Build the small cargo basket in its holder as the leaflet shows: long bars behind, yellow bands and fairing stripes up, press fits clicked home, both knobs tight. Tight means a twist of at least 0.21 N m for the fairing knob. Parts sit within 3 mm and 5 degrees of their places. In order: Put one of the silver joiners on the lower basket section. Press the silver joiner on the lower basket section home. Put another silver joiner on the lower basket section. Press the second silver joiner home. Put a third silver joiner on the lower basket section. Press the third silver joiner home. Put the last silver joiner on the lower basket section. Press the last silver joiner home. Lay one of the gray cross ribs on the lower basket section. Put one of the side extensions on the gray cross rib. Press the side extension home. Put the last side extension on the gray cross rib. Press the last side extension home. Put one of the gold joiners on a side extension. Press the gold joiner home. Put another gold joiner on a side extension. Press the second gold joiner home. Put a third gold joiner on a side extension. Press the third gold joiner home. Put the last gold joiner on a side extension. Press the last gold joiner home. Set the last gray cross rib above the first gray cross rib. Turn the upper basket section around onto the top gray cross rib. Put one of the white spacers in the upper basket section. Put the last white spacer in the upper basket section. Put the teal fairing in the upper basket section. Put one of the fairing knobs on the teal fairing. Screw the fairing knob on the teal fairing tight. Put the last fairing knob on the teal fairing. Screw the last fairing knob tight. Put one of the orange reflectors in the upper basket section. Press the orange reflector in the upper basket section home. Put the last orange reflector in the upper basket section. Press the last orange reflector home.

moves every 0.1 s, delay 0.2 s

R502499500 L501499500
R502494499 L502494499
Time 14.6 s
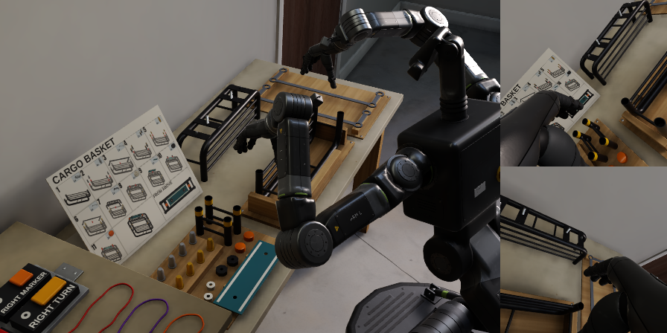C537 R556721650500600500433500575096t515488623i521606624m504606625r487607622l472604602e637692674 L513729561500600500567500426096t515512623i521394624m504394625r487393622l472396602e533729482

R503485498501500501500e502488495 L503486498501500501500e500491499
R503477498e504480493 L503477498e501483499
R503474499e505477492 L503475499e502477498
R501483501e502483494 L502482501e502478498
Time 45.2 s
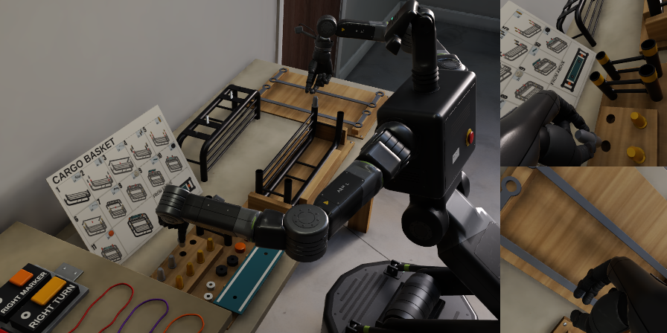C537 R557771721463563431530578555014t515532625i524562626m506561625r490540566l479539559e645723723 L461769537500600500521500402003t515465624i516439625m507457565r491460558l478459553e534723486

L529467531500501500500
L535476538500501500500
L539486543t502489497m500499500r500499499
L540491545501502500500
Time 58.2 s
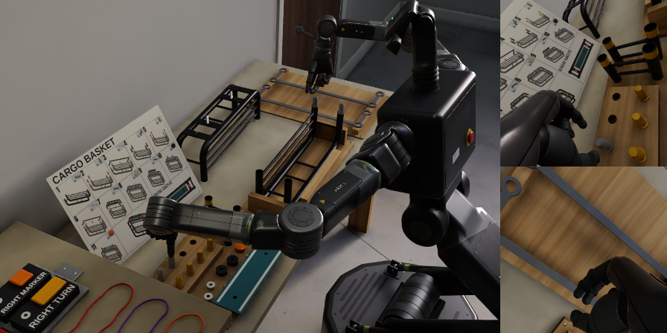C537 R557771721463563431530578555014t515532625i524562626m506561625r490540566l479539559e645723723 L454773526500600500521500402020t515477625i515428625m506457574r490460566l479461559e531725489

L501527500t500494500i500505500
L501525500t500495500i500505500
L501519501t500495500i500505500
L502510500t499495500i500505500
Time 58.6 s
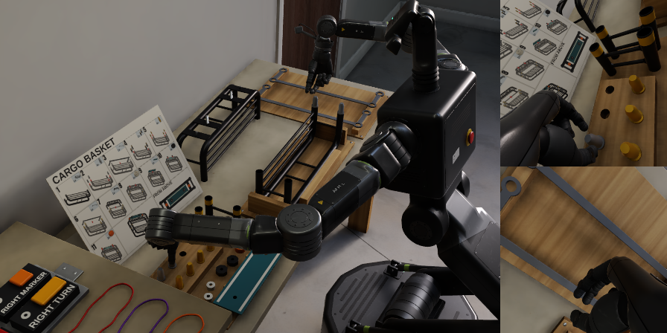C537 R557771721463563431530578555014t515532625i524562626m506561625r490540566l479539559e645723723 L454783526500600500521500402009t515469625i515434626m506457574r490460566l479461559e531728489

Lt499495500i500505500
L501499500500500500500t500499500
Lt501494498i501506498m500500499
Lt502489496i502510496m500500497r500499498l500500498
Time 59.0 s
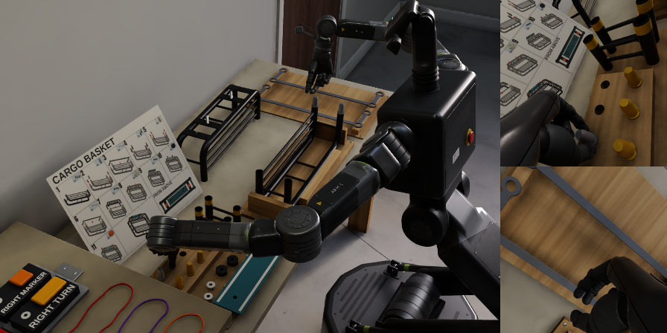C537 R558771721463563431530578555014t515532625i524562626m506561625r490540566l479539559e645723723 L454786526500600500521500402004t515466625i515437626m506457574r490460566l479461559e531728489

L501497500t501485495i502513496r500500497
L501489500i502512496m500500497r500500497l501500497
L502478500m500500497r500500497
L502465500t502487496i502513496m500500497r500500497l501499498
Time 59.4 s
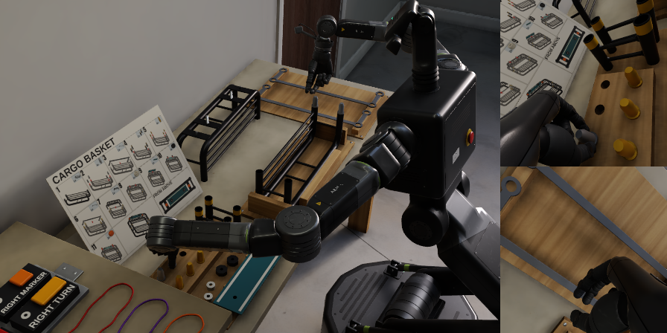C537 R557771721463563431530578555014t515532625i524562626m506561625r490540566l479539559e645723723 L454785526500600500521500402003t515465624i516438625m506456571r490460563l479461557e531728490

L502456501m500500497r500500497l500500498
L503452503
L506453507500501500500i502512496m500500497r500499497l500500498
L513456514500502500500
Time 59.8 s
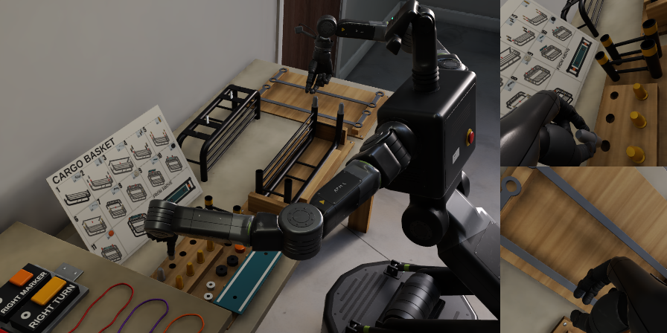C537 R557771721463563431530578555014t515532625i524562626m506561625r490540566l479539559e645723723 L455770526500600500521500402003t515465625i516439625m506456568r490460560l479460554e532725488

L521461522500502500500m500500497r500499498l500499498
L529469531500502500500
L535478538500502499500m500499498r499499498
L538486542500503499500m500499498l500499499
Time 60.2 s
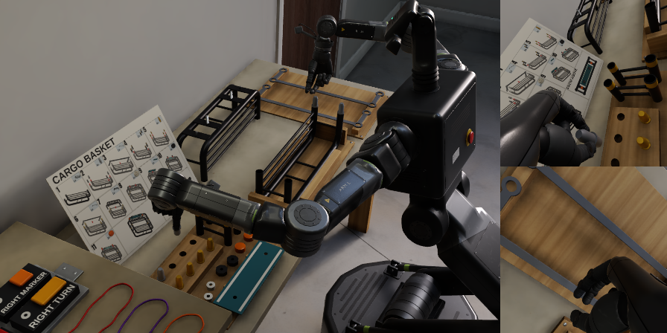C537 R557771721463563431530578555014t515532625i524562626m506561625r490540566l479539559e645723723 L461755534500600500518500402003t515465625i516439625m506456565r490459557l478459552e534720486

L539490544501503500500
L539492544501503500500
L539493543501503500500
L539493544500504500500
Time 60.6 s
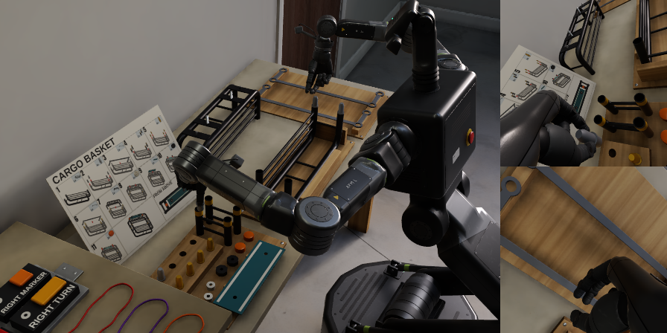C537 R557771721463563431530578555014t515532625i524562626m506561625r490540566l479539559e645723723 L476751551500600500514500401003t515465625i516439625m507455563r490458556l478459551e538716483

L539492544500504500500
L538492544501503500500
L538492543501503500500
L539492543501504500500
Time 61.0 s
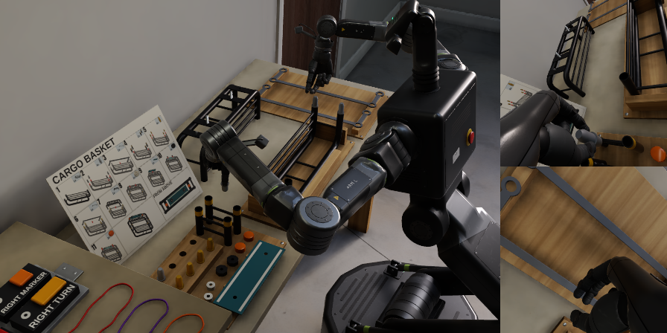C537 R558771721463563431530578555014t515532625i524562626m506561625r490540566l479539559e645723723 L491748568500600499510499400003t515465625i516439625m507455563r490458556l478459551e536718484

L538493543e477517521
L535497539500503500500
L530501533
L520509521500502499500
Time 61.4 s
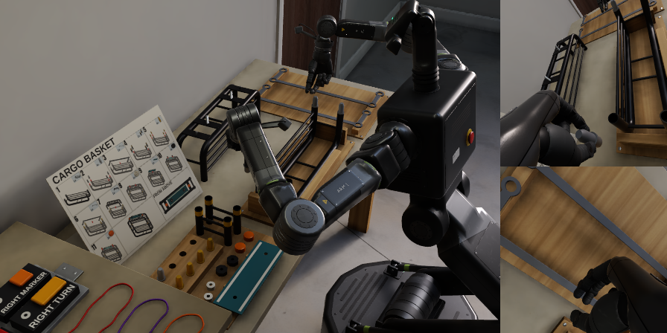C537 R558771721463563431530578555014t515532625i524562626m506561625r490540566l479539559e645723723 L506746585499600500505500400003t515465625i516439625m507455563r490458556l478459551e528725492

L510515509
L504513502
hold
hold
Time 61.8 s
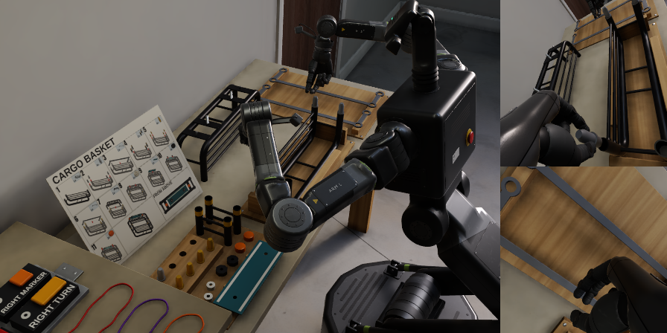C537 R558771722463563431530578555014t515532625i524562626m506561625r490540566l479539559e645723723 L511751590500600499504499400003t515465625i516439625m507455563r490458556l478459551e525727495

hold
hold
Lt503487496r500499500
L500499499
L500500499
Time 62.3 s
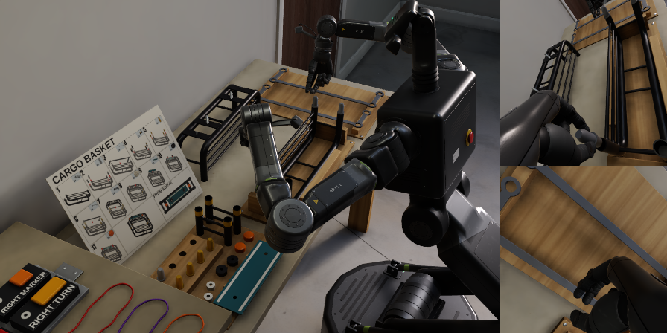C537 R558771722463563431530578555014t515532625i524562626m506561625r490540566l479539559e645723723 L511751590500600500504500400003t515465625i516439625m507455563r490458556l478459551e526728495

hold
L500499499
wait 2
L501505499501500501500
L501511499
